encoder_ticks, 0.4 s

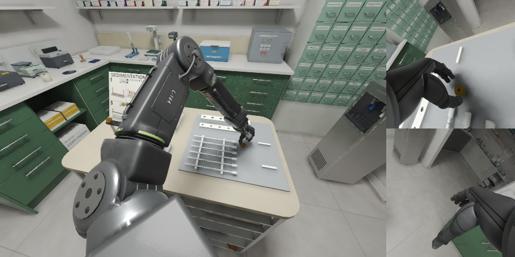R joints 5 124 5 134 83 -64 82, 415 -341 1116, 0 0 -100, 88 -48 0, 81, tips 13 -10 103, 18 89 104, 3 90 105, -11 90 102, -24 88 86. L joints -57 144 16 95 59 -13 81, 588 302 908, 0 0 -100, -100 9 0, 39, tips 13 -14 104, 19 -65 105, 5 -65 105, -8 -33 55, -18 -33 50. Torso joints 723. Base. Head 54 41. Camera 103 67 1402, 45 61 -65, 80 -59 0
2103,3456,2101,3567,2993,1320,2981,81,13,-10,103,18,89,104,3,90,105,-11,90,102,-24,88,86,1398,3682,2226,3132,2716,1903,2973,39,13,-14,104,19,-65,105,5,-65,105,-8,-33,55,-18,-33,50,723,0,0,2048,2657,2513

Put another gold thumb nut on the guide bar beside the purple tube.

2105,3456,2101,3567,2995,1319,2980,81,13,-10,103,18,89,104,3,90,105,-11,90,102,-24,88,86,1327,3638,2299,3110,2672,1868,2958,39,12,-13,104,19,-66,105,5,-65,105,-8,-33,55,-18,-33,49,722,0,0,2048,2657,2513
